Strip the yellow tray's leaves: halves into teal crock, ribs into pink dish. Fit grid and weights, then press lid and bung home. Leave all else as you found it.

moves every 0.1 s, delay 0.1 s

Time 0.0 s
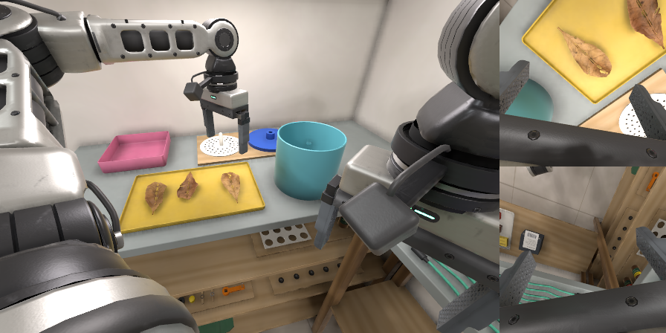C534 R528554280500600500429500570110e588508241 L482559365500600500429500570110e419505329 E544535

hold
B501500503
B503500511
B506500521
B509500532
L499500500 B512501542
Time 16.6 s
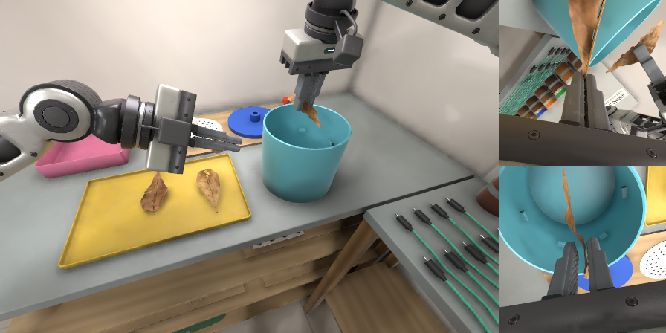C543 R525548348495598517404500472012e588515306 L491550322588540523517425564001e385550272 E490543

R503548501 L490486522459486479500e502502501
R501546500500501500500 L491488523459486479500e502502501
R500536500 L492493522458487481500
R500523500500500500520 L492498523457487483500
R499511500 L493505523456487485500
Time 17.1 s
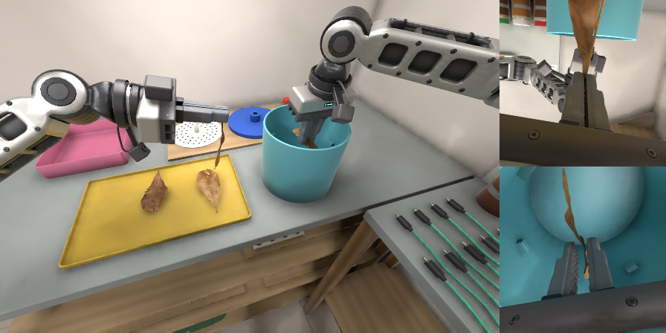C543 R528571349495598517404500472012e593525304 L486543334595523522478494597001e386552272 E490543

L494510523455488486500e503497505
R500500500 L495514522455489486500e503495506
L495515522455489487500
R500500500 L495515522456489488500
L496514521458490488500
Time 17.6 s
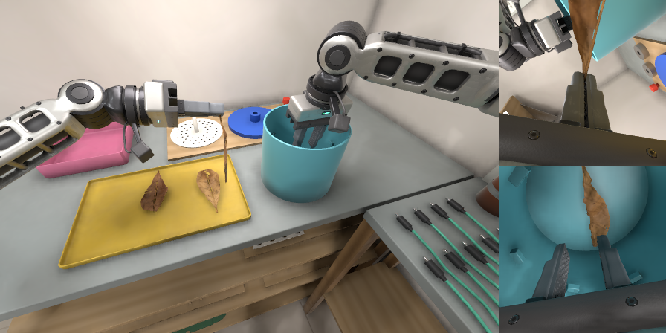C543 R528574349495598517404500472032e593526304 L483549347595519526469574560001e388551275 E490543

L496512518464492490500
L497510514471493492500e504494506
L498507509481495495500e502494504
L499504506489497497500e502497503
L499502503495499498500
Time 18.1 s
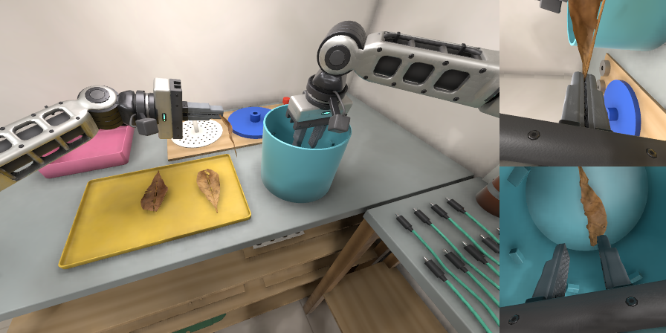C543 R528574349495598517404500472032e593527304 L481555355594520528479598501001e391549279 E490543

hold
L500500500500500500500
hold
R500499500
R500492500
R500482500
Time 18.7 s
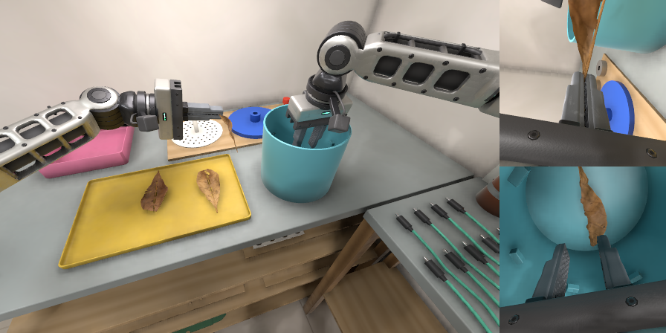C543 R528574349495598517404500472032e593526304 L481555356594520528480598496001e392549279 E490543

R500467500e498484500
R499454500500500500503
R494448497
R486450494 L500500500
R469466488501501499500
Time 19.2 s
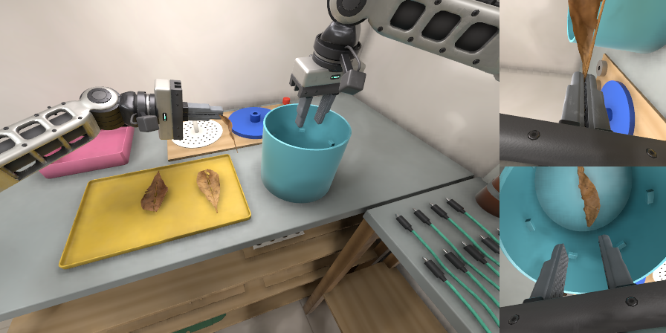C543 R527555349495598517404500472035e591518305 L481555356594520528480598497001e392549279 E490543

R453484481e467484514
R445495478501501500500e462486514
R445496478e459488513
R448497478501501500500e458490511
R452497480e460489507
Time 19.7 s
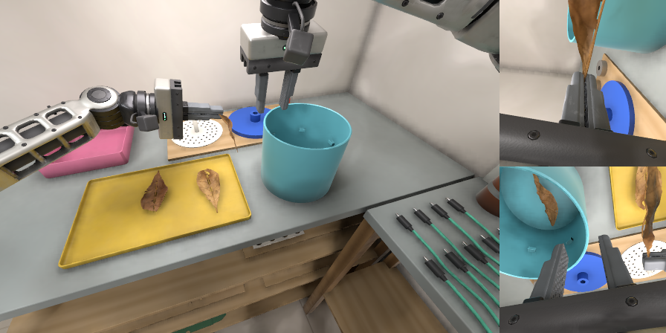C543 R503544340496598518404501473035e573510312 L481555356594520528480598496001e392549279 E490543

R465498486e470493504
R479498492
R491500496
R497500499
hold
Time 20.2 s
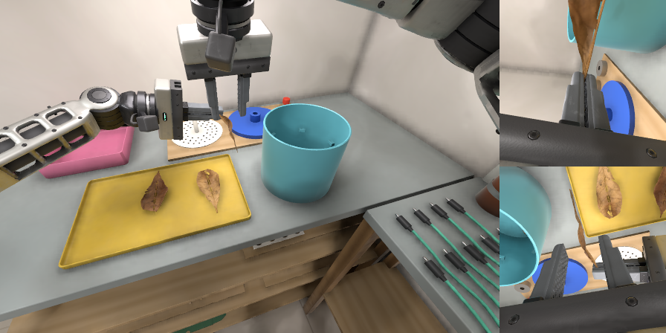C543 R487543333496598519403501474035e558506314 L481555356594520528480598497001e392549279 E490543

hold
R500506502500500501500
R501512504500500501497
R501517504
R500519504499500500497
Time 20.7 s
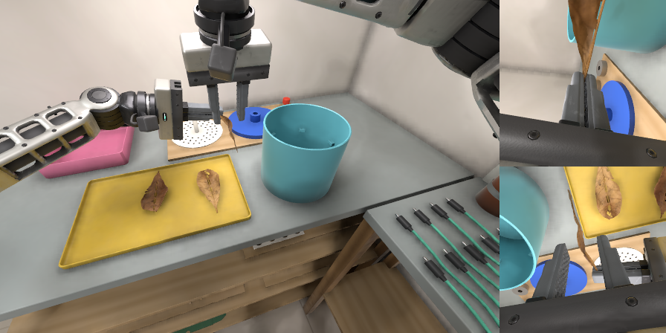C543 R487547334495598519403500474032e559508315 L481555356594520528480598497001e392549279 E490543

R499517504
R500513503500500500497
R500507501
R500502500500500501497
hold
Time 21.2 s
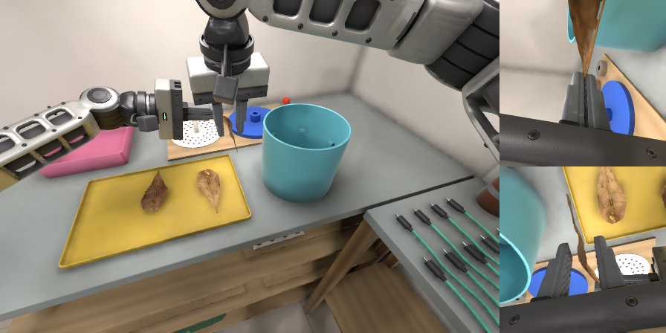C543 R486554336495598519403500474023e560512316 L481555356594520528480598497001e392549279 E490543

R500500500500500500497
hold
R500500500500500500497
hold
R500500500500500500497
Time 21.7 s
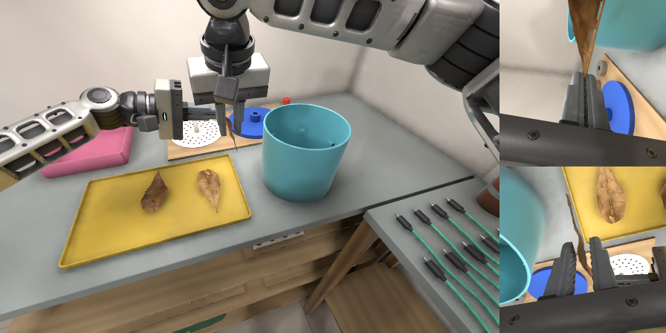C543 R487554336494598518403499474017e560512316 L481555356594520528480598497001e392549279 E490543

hold
R500500500500500500497
hold
R500500500500500500497
hold
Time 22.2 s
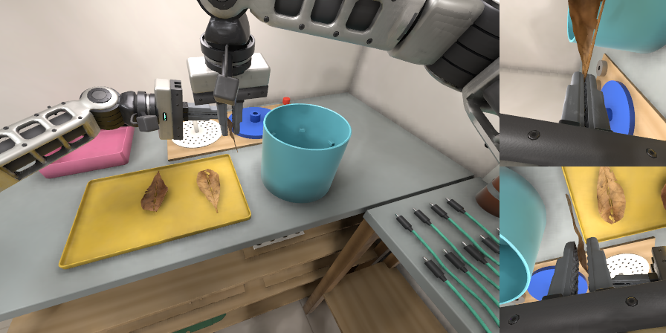C543 R486554336494598518403499474010e560512316 L481555356594520528480598497001e392549279 E490543

hold
R498499499
R496498499
R494498498
R493498498
R494498498
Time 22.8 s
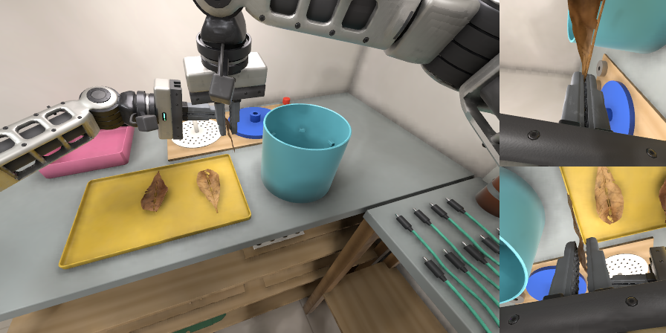C543 R485553335495598518403500474010e558512316 L481555356594520528480598497001e392549279 E490543

R495498499
hold
hold
hold
R500493500
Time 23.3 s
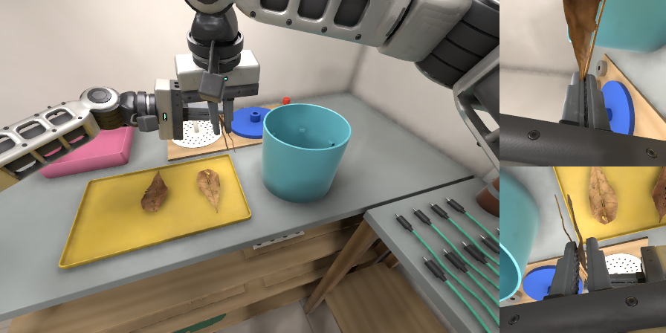C543 R483552335495598518403500474010e556512316 L481555356594520528480598496001e392549279 E490543

R502486500 L499500500500500501500
R511480502 L494501501501501504500
R524480506 L486503503503502509500
R539489510500499500500e534497493 L473506507505505517500
R551499513499499499500e544504491 L460508510507507525500
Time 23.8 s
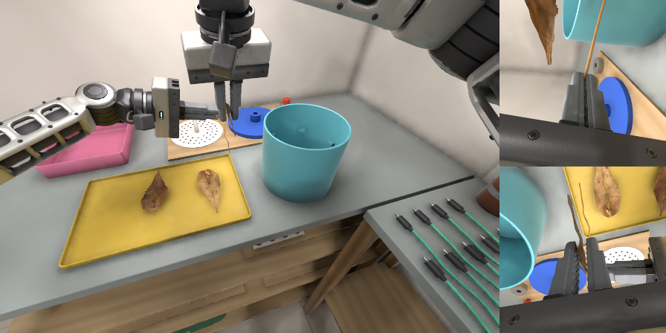C543 R488545336494598519403499474010e560509315 L478556357593526527474596499001e391546280 E490543

R557503514e548509488 L447510513510509533500
R556505513499499499500e545511486 L438511516511510538500
R549512511e540513485 L434511517511511539500
R540521510 L433511517512511540500
R524533506 L431510518512511540500
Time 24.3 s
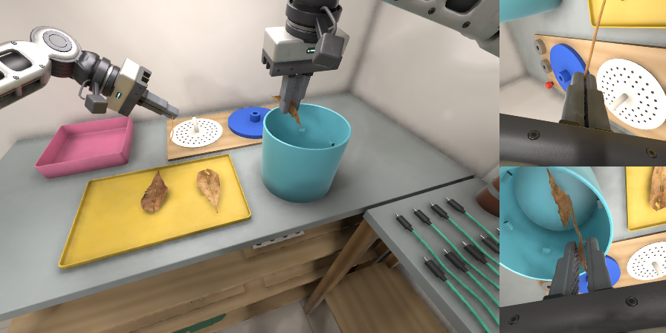C543 R516547342495598517404500472010e584513308 L449561365567571522426563523001e392530283 E490543

R509541502 L431508519512511540500e509478506
R501544501 L431507519512511541500e506480503
R500542500 L432506520512511540500e503487500
R500533500 L440508519510510535500e502494500
R500521500500500500522 L450513517509509529500
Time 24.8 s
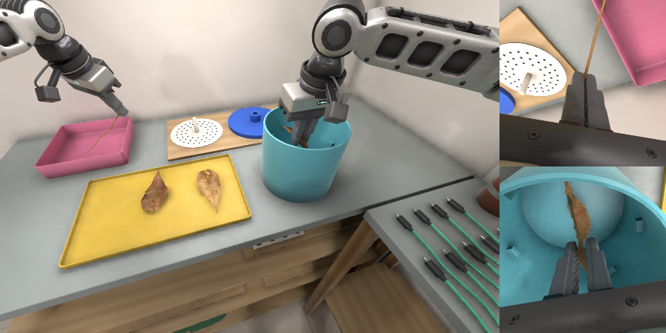C543 R523568344495598517404500472010e591523305 L411565375508594534413490548001e396519285 E490543

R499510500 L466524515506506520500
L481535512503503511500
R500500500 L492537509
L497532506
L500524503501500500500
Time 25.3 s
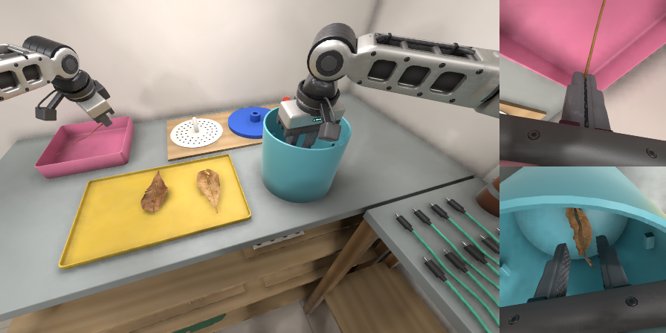C543 R523574344495598517404500472032e591526305 L394578382483589543425460553001e397525287 E490543

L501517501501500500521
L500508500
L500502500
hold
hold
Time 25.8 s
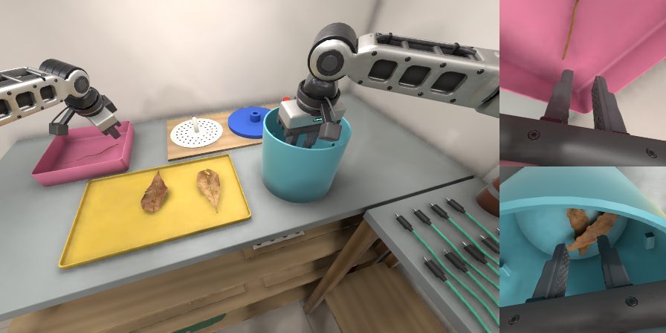C543 R523574344495598517404500472032e591526305 L394586383483588544426459553022e398529287 E490543

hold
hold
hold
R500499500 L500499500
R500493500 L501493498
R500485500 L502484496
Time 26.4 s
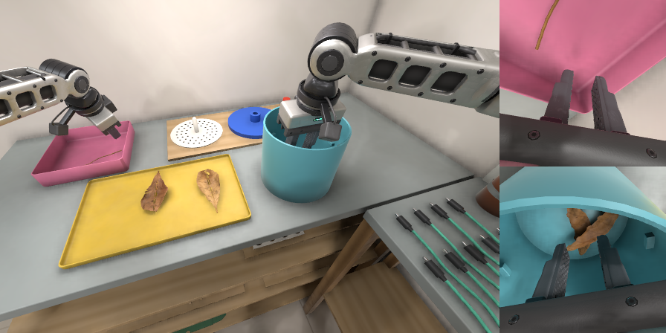C543 R523574344495598517404500472032e591526305 L394586383483588544425459553022e398529287 E490543

R500471500 L502471495e494483494
R500459500 L505463492499499499503e495477494
R500453500 L517467484496491496500
R500455500 L529480476493481492500
R500466501 L541498470490474489500
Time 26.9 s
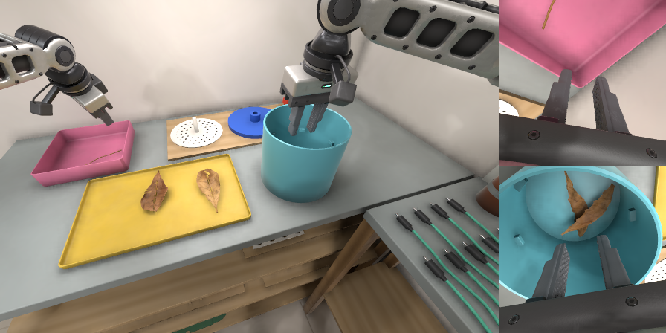C543 R523556344495598517404500472032e590519306 L398571378483590541422462549025e395520285 E490543

R500479501e496488500 L547513466488470487500
R500491500 L549520465487469487500
L549521466487469487500
L545520469489472488500e507506506
R500500500 L539518474491476489500e504507504
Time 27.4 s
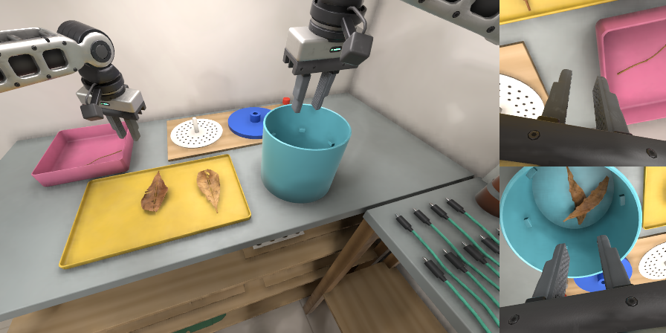C543 R523546344495598517404500472032e588514306 L422576360489599513401489505025e399519287 E490543

L527513481493483492500e502506502
L517508489495490495500
L508504495498495498500
hold
hold
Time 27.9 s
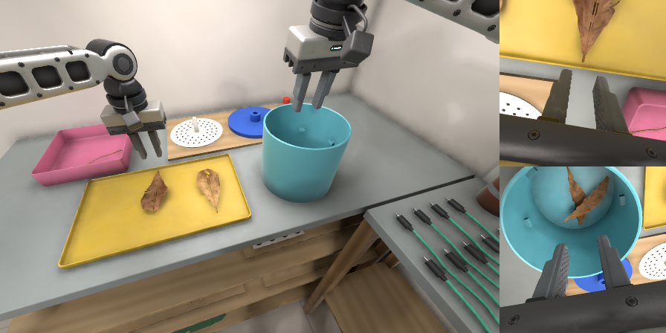C543 R523546344495598517404500472032e588514306 L435582351499600500403499478025e400521288 E490543

hold
L501505498500500499493
L501511496
L502516494
L502518494
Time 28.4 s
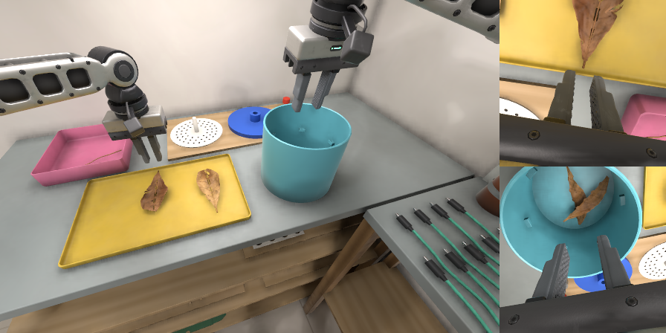C543 R523546344495598517404500472032e588514306 L436585350500600500403500477018e400523288 E490543

L501517496
L501514498
L500511500
L500509500
L501506497
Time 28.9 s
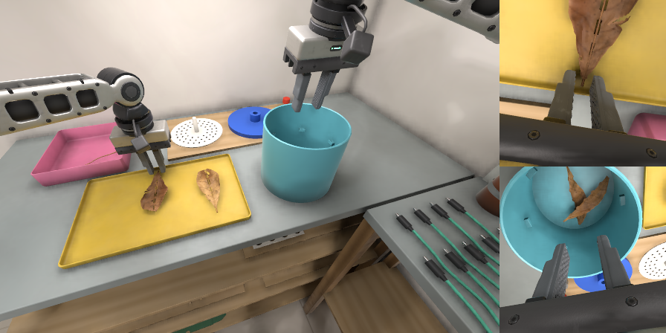C543 R523546344495598517404500472032e588514306 L436593349500600500403500477018e398527288 E490543

L502502494
L502500491
L502499489
L502499490
L502500494e498494498
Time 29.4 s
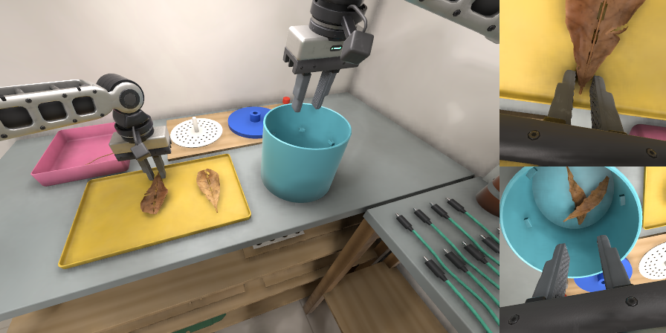C543 R523546344495598517404500472032e588514306 L437594344500600500403500478018e396527286 E490543

L499500501e502497502
L497500508
L496500511
L497501510
L499500507
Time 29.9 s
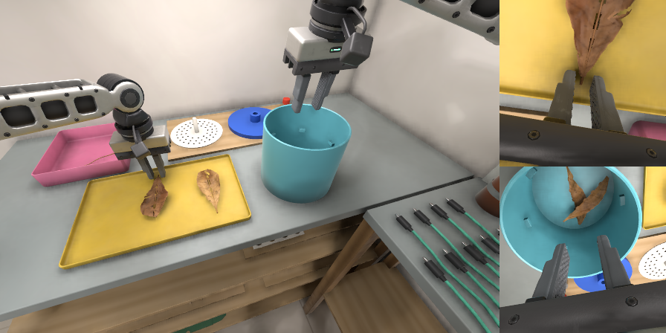C543 R523546344495598517404500472032e588514306 L436594347500600500403500478018e397527287 E490543

hold
hold
hold
L500501500500500500493
L500502500
L500503500
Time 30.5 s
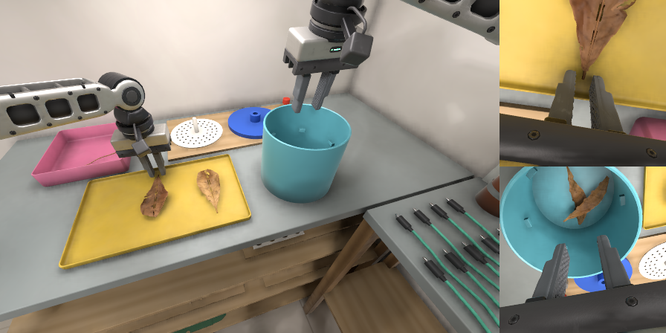C543 R523546344495598517404500472032e588514306 L436595348500600500403500478011e398527288 E490543

hold
L501501500
L501501500500500500489
hold
hold
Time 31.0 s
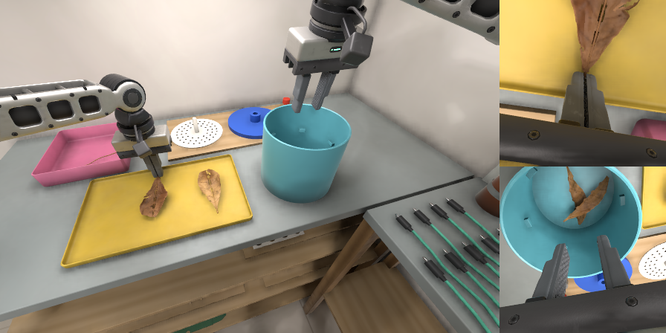C543 R523546344495598517404500472032e588514306 L436595348500600500403500478001e398528288 E490543

hold
L500494500
L500485500
L503472501501500498500
R499500500500500500503 L509464501502500494500
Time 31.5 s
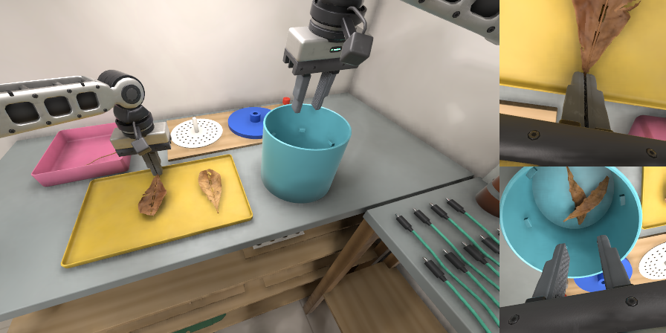C543 R523546344495598517404500472032e588514306 L436592348500600500403500478001e398526287 E490543

R494499499 L521466504504499485500e492492493
R487499496 L534472507507498476500e490500493
R475497492 L547473509510497467500e485511489
R463496489 L554469510511496461500e484520488
R455495487 L555466510512496459500e488526491
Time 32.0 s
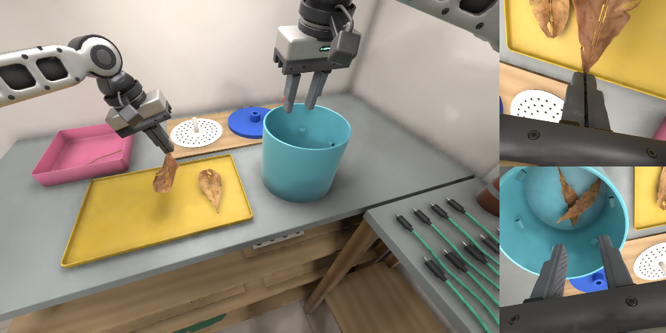C543 R517545342495598517404500472035e584513308 L451575351534593511410536477001e393525284 E490543

R452496486 L553465510512497460500e492531492
R454496486 L545469509510497466500e498530496
R459495488 L535475507508497473500e501527497
R471497491 L524483504506498481500e503519500
R482499495 L514490503504499488500
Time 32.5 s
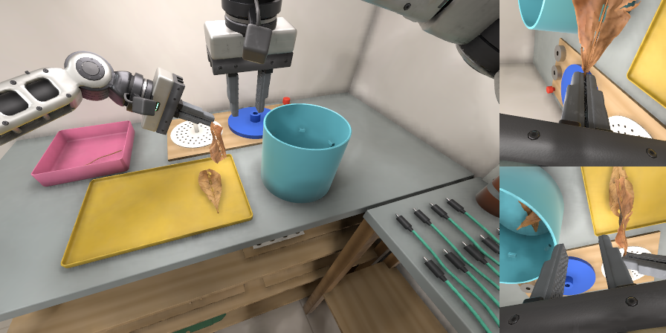C543 R493543335496598517404501472035e564508314 L477558355582549528453587484001e390539281 E490543

R492499498 L507495502502500494500
hold
hold
hold
hold
R500507501500501501500
